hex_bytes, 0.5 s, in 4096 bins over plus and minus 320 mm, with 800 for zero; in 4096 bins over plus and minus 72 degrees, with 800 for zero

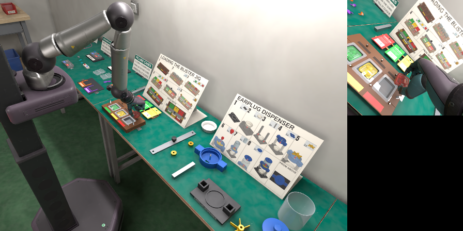R -174 804 1037, -1 100 2, 58 -1 81, 21, tips 15 21 124, 15 72 126, 6 43 71, -10 40 63, -21 39 57. Base. Camera 1683, 3 62 79, 100 -5 0

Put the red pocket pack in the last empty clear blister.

8717938708007FC8EBCF7800800800800800800800800800800800800800800800800800800
